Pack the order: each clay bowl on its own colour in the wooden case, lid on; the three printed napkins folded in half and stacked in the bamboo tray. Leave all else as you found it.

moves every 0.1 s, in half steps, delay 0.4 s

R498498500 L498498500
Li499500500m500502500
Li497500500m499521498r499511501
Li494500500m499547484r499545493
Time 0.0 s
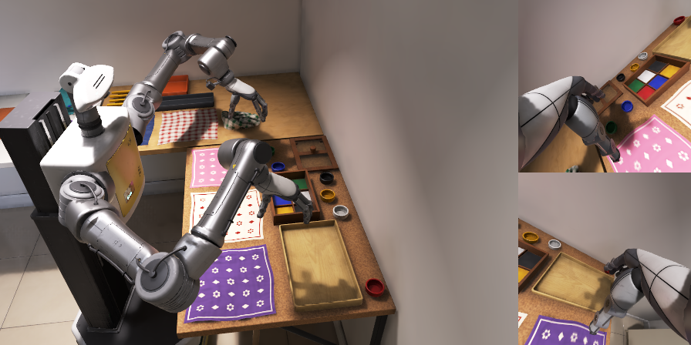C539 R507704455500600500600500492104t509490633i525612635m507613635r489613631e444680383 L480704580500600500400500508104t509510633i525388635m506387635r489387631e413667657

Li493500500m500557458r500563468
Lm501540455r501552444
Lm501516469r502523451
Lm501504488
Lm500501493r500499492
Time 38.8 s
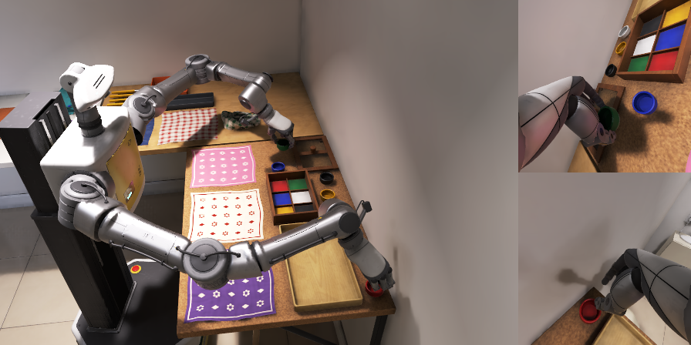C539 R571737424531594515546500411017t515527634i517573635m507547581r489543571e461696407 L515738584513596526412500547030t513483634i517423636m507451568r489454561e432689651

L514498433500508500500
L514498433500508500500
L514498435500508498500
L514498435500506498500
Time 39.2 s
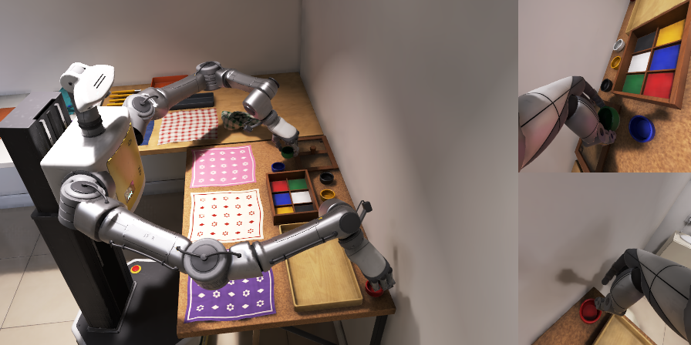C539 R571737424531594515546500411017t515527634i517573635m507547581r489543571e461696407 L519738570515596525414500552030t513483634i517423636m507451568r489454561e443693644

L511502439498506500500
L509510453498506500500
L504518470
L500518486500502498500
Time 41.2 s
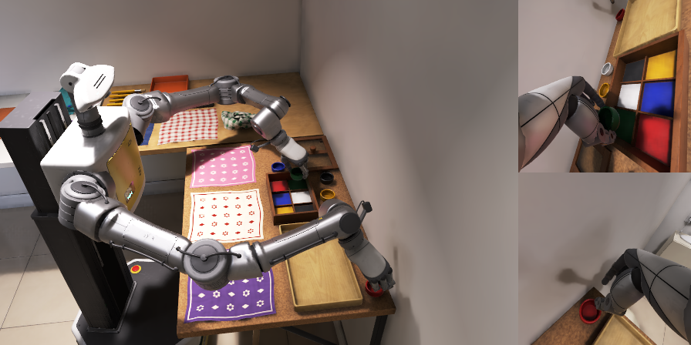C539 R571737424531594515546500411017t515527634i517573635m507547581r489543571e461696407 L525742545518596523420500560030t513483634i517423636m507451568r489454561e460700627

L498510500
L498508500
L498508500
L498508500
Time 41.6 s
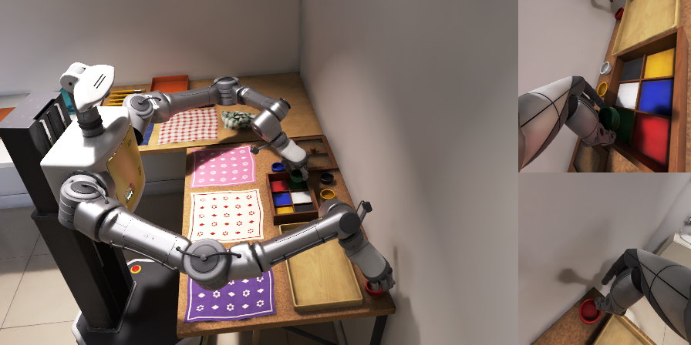C539 R571737424531594515546500411017t515527634i517573635m507547581r489543571e461696407 L525745545517596523420500560030t513483634i517423636m507451568r489454561e460701627

L498510500
L498510500
L498508500
L498508500
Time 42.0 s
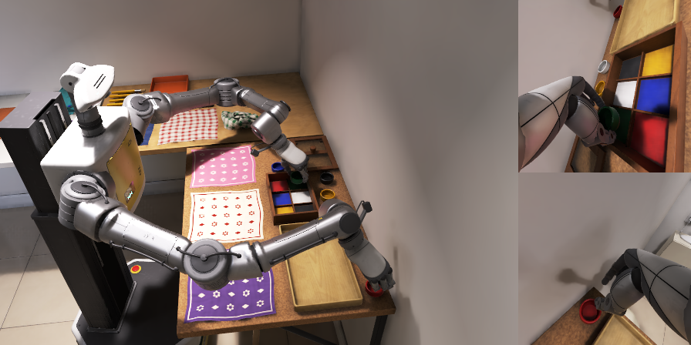C539 R571737424531594515546500411017t515527634i517573635m507547581r489543571e461696407 L525747545518596523420500560030t513483634i517423636m507451568r489454561e459702627

L498506500
L498504500
L498504500
Le501514494
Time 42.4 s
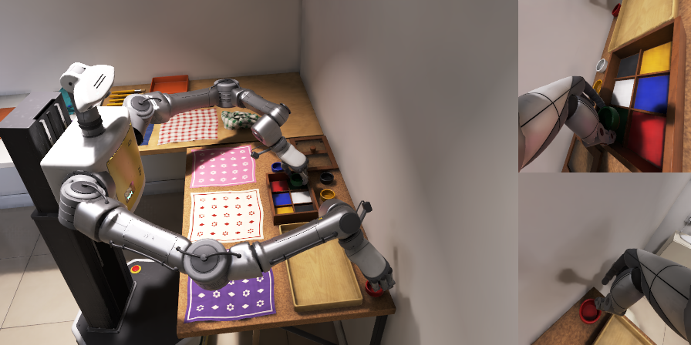C539 R571737424531594515546500411017t515527634i517573635m507547581r489543571e461696407 L525750545518596523420500560030t513483634i517423636m507451568r489454561e459703627

L498502500
L498502500
L498504500
hold
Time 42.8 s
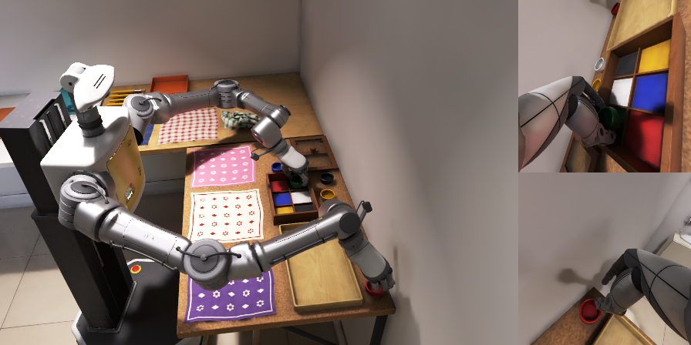C539 R571737424531594515546500411017t515527634i517573635m507547581r489543571e461696407 L525751545518596523420500560030t513483634i517423636m507451568r489454561e459704627

L498502500
L498502500
L498502500
L498504502
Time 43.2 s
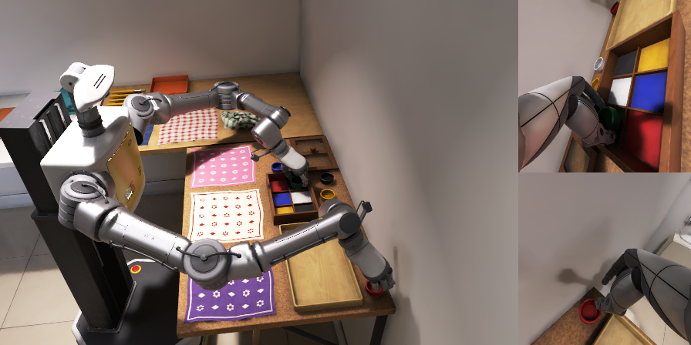C539 R571737424531594515546500411017t515527634i517573635m507547581r489543571e461696407 L525752545518596523420500560030t513483634i517423636m507451568r489454561e459706627

L498506502
L498498500
hold
hold
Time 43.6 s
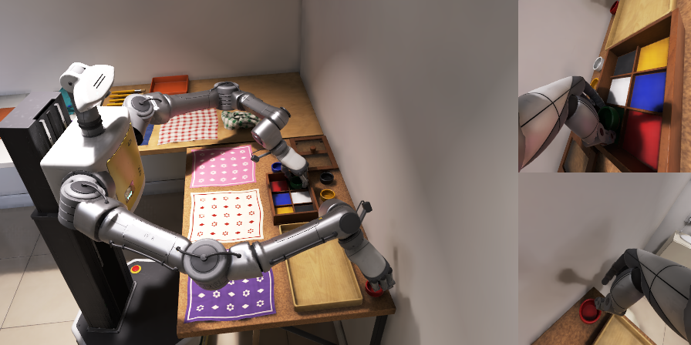C539 R571737424531594515546500411017t515527634i517573635m507547581r489543571e461696407 L525753545518596523420500560030t513483634i517423636m507451568r489454561e459706627

hold
hold
hold
Li501509499r500499500
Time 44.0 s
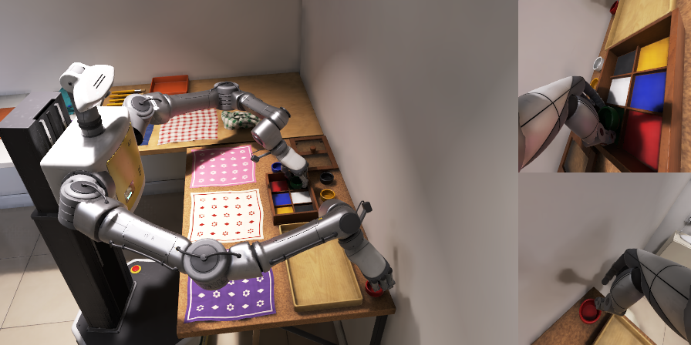C539 R571738424531594515546500411017t515527634i517573635m507547581r489543571e461696407 L525753545518596523420500560030t513483634i516423635m507451568r489454561e459706627

Lt501495499i500504499
Lt500501500i500501500r500501500
Li500499500r500501500
Lt500501500
Li500499500
Lt500501500i500498500
Lt499503500i500497500
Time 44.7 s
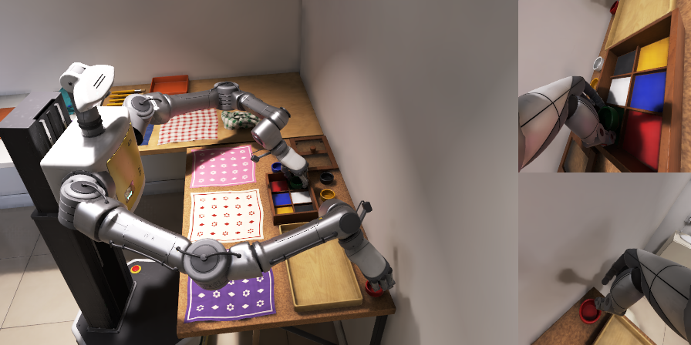C539 R571737424531594515546500411017t515527634i517573635m507547581r489543571e461696407 L525753545518596523420500560031t513484634i516422636m507451568r489455561e459706627

Li500498500
Lt500499500i500496500m500501505r500501505
Lm500501506r500502506
Lt501496500m500500506r500501508
Lm500500506
Lm500501505
hold
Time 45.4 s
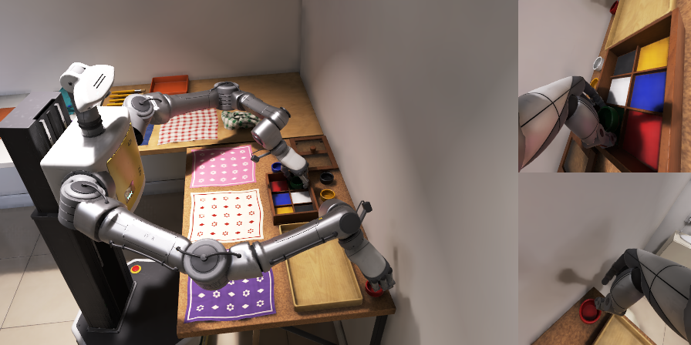C539 R571737424531594515546500411017t515527634i517573635m507547581r489543571e461696407 L525753545518596523420500560036t512487634i516417636m507452571r489456563e459706627

Li500498500
L496494499
L496486499
L495468495
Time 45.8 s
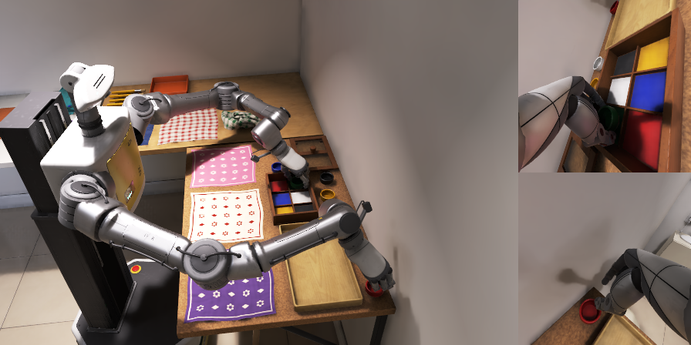C539 R571737424531594515546500411017t515527634i517573635m507547581r489543571e461696407 L525753545518596523420500560033t513484634i516416636m507453578r489456570e459706627

L493450493i500501500r500500501
L490446499498492502500m500500501
L487454508496482501500t500501500i500499500
L486468516494476501500t499504500i500496500
L485486522492472501500t499506500i500493500r500500501
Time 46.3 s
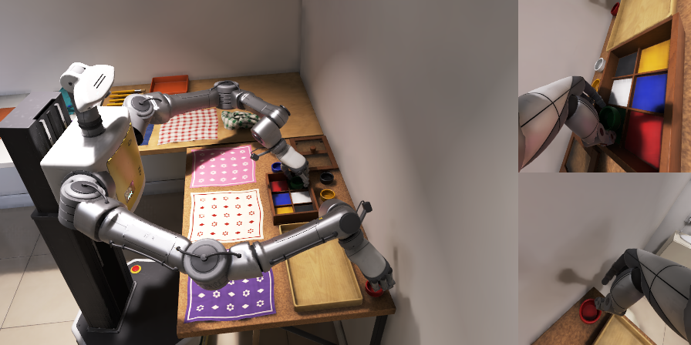C539 R571738424531594515546500411017t515527634i517573635m507547581r489543571e461696407 L525750545518596523420500560033t513483634i516415636m507453579r489456570e459704627

L486496524492470501500m499500501
L486498524494470501500
L486498524494470501500
L486498526492470499500t500501500
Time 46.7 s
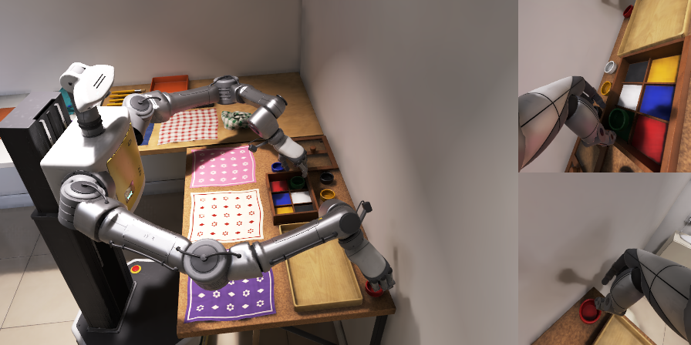C539 R571737424531594515546500411017t515527634i517573635m507547581r489543571e461696407 L522740546514596522414501550035t513485634i516414636m507453579r489456570e459699628

L486498526492470499500
L484498526494470501500e495510503
L484498524494470501500
L486498524492470501500
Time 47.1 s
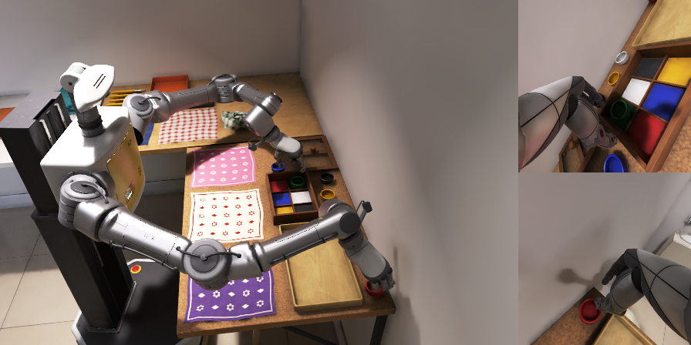C539 R571737424531594515546500411017t515527634i517573635m507547581r489543571e461696407 L519740551509598519405503530042t512489634i516408636m506453580r489456571e457699630

L486498524492470501500
L486498526494470501500
L486498526494470501500
L486498526494470501500
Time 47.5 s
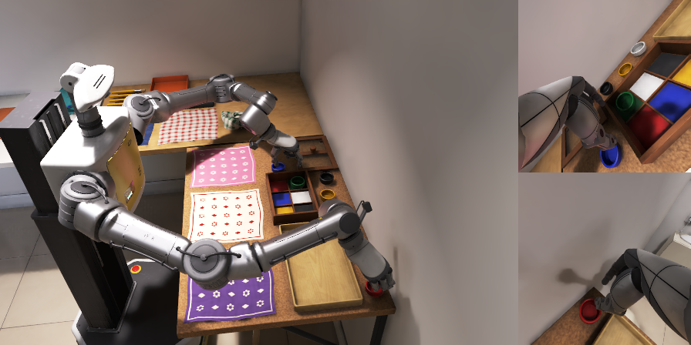C539 R571738424531594515546500411017t515527634i517573635m507547581r489543571e461696407 L516740557506599514400505507043t512490634i516408636m506453580r489456571e455700632

L484498524492470501500
L484498524492470501500
L486498526494472501500
L486500526494472501500
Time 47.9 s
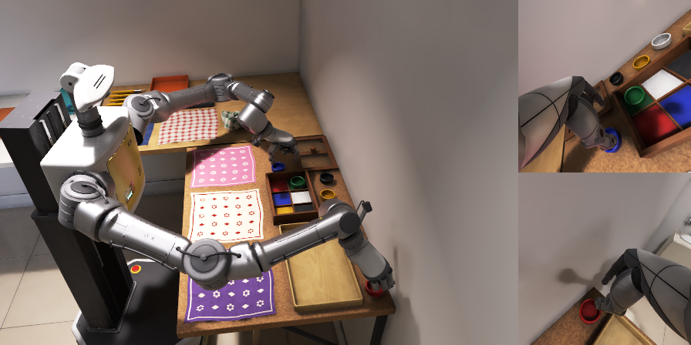C539 R571737424531594515546500411017t515527634i517573635m507547581r489543571e461696407 L514740562502600509401504484043t512490634i516408636m506453580r489456571e453701634

L487512520494476501500e495494505
L490530513496482501500e498498502
L495534507498490500500
L498528502
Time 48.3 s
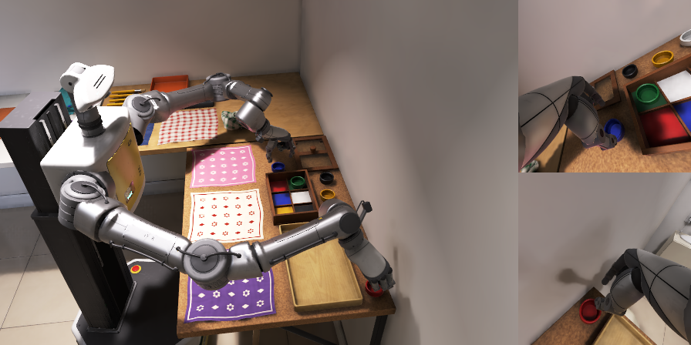C539 R571737424531594515546500411017t515527634i517573635m507547581r489543571e461696407 L511740568501600503407502462043t512490634i516408636m506453580r489456571e452701636

L498516500500500500500
hold
hold
hold
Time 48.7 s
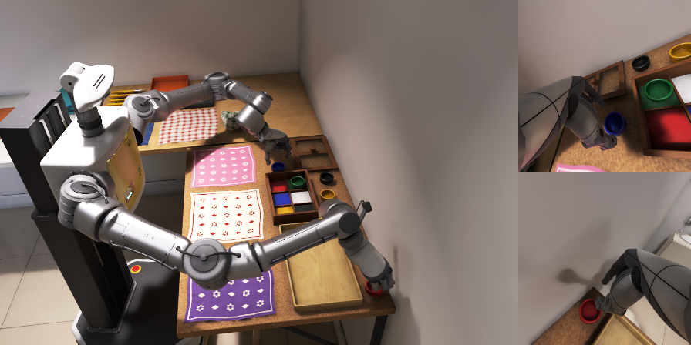C539 R571737424531594515546500411017t515527634i517573635m507547581r489543571e461696407 L509746571500600500414500450043t512490634i516408636m506453580r489456571e450701637

hold
L496500497
L496504497
L496508497
L497508495
L497508495
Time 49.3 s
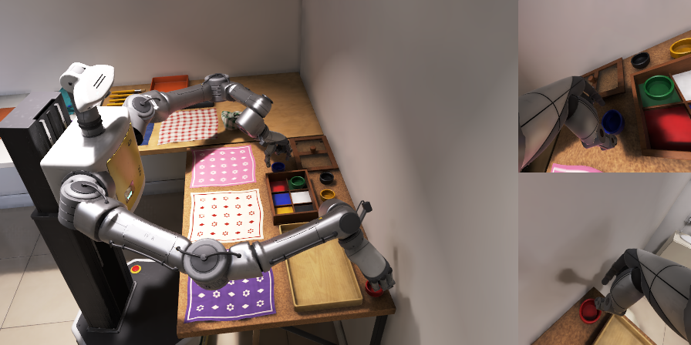C539 R571737424531594515546500411017t515527634i517573635m507547581r489543571e461696407 L509748571500600500414500450043t512490634i516408636m506453580r489456571e450702637

L498508498
L498510500
L498510500
L498508500
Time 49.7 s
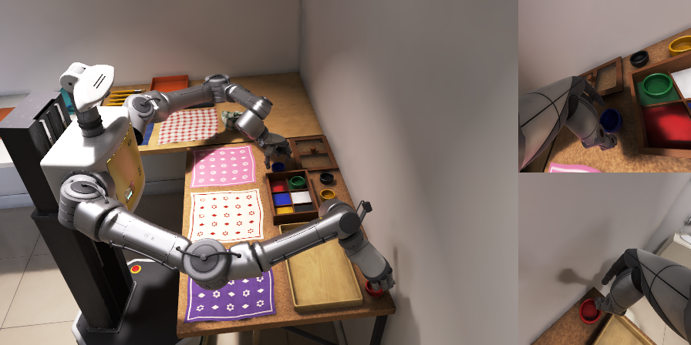C539 R571737424531594515546500411017t515527634i517573635m507547581r489543571e461696407 L509750570500600500414500450043t512490634i516408636m506453580r489456571e450703637

L498508500
L498508500
L498506500
L498504500
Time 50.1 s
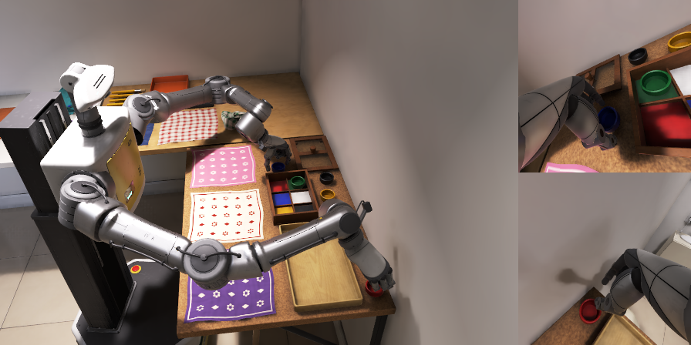C539 R571737424531594515546500411017t515527634i517573635m507547581r489543571e461696407 L508752570500600500414500450043t512490634i516408636m506453580r489456571e450704637

hold
hold
Lt500501500
Lt500498500i500504500
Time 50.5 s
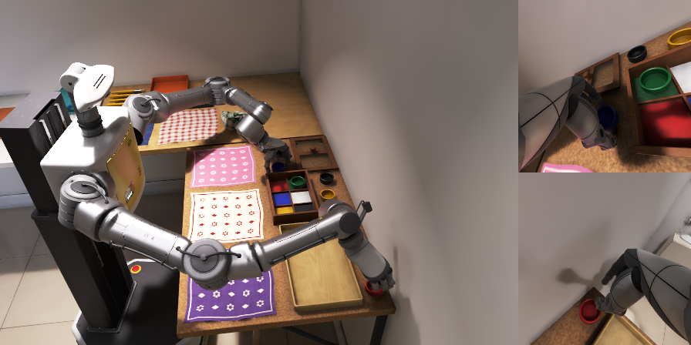C539 R571737424531594515546500411017t515527634i517573635m507547581r489543571e461696407 L509754570500600500414500450043t512490634i516408636m506453580r489456571e449705637

Lt500497500
Li500504500
Lt500498500i500505500
Lt500498500i500505500
Lt500498500i500505500
Lt500498500i500506500
